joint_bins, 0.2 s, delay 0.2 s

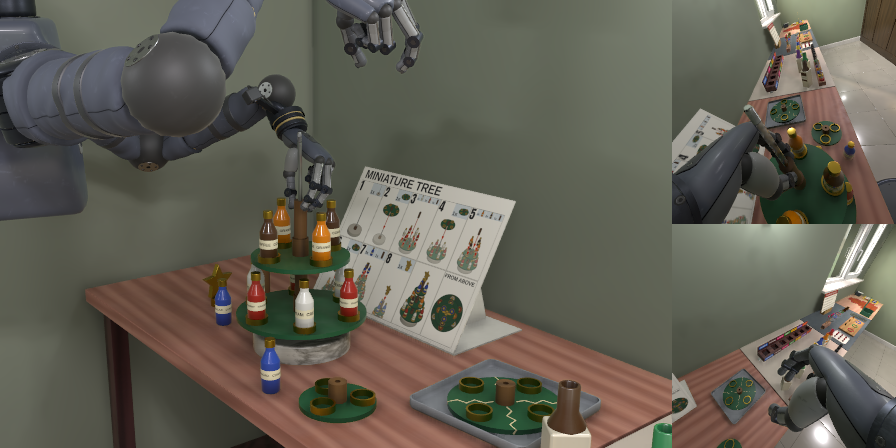R joints 106 73 -64 120 -104 103 -85, 476 -337 1334, 31 29 -90, 69 -72 0, 43, tips 14 18 124, 24 75 125, 6 76 125, -10 40 66, -22 39 60. L joints 48 33 -42 101 77 -78 3, 508 72 1052, -26 -21 -94, -63 78 0, 15, tips 15 -29 125, 24 -59 126, 6 -60 125, -10 -42 56, -22 -41 51. Torso joints 788. Base. Camera 34 -1324 1409, 35 90 -26, 93 -36 0

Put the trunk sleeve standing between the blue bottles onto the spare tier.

128 128 128 128 128 128 128 113 128 128 128 128 128 128 128 128 128 128 128 128 128 128 128 128 128 128 129 128 128 129 38 127 137 130 129 123 130 128 124 130 128 128 128 128 128 128 128 128 128 128
